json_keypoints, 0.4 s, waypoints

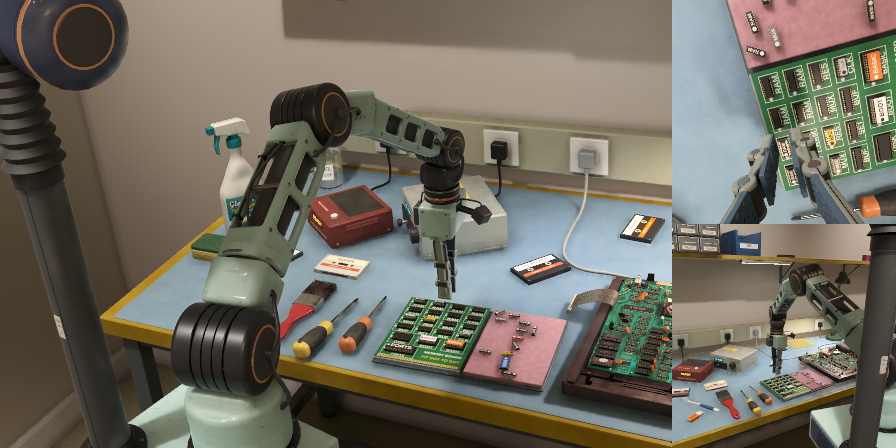R 638 90 887, -1 0 -100, -96 -27 1, 15. Base. Camera -585 -769 1815, 65 60 -46, 63 -77 -10
{"arm": {"points": [638.8, 90.4, 1007.2, 654.6, 94.8, 887.0, 620.7, 85.2, 887.4]}, "base": [0.0, 0.0, 0.000]}

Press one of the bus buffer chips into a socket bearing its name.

{"arm": {"points": [648.1, -65.3, 1005.7, 673.1, -56.6, 885.5, 620.8, -73.9, 886.0]}, "base": [-0.1, 0.0, 0.000]}
